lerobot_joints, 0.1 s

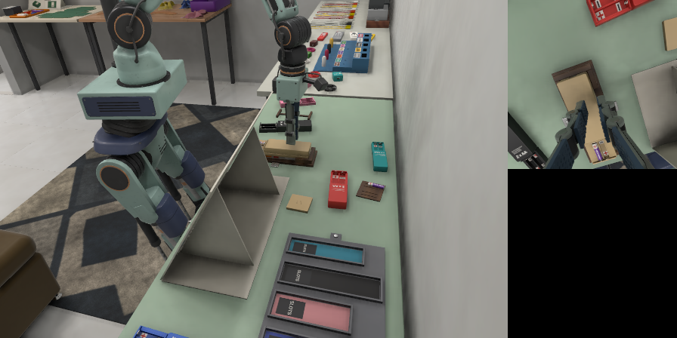R joints -18 39 -30 118 37 32 -24, 450 -50 88, -1 1 -100, -25 -97 0, 19. Torso joints 417. Base. Camera 472 -951 588, -13 82 -56, 99 11 -6
{"j1.pos": -17.9, "j2.pos": 39.4, "j3.pos": -29.7, "j4.pos": 117.9, "j5.pos": 36.6, "j6.pos": 32.4, "j7.pos": -23.9, "grip.pos": 13, "t1.pos": 416.6, "forward.pos": 0.0, "left.pos": 0.0, "turn_left.pos": 0.0}

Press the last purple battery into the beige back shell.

{"j1.pos": -14.2, "j2.pos": 45.0, "j3.pos": -30.7, "j4.pos": 106.4, "j5.pos": 35.5, "j6.pos": 38.7, "j7.pos": -21.2, "grip.pos": 13, "t1.pos": 416.6, "forward.pos": 0.0, "left.pos": 0.1, "turn_left.pos": 0.0}
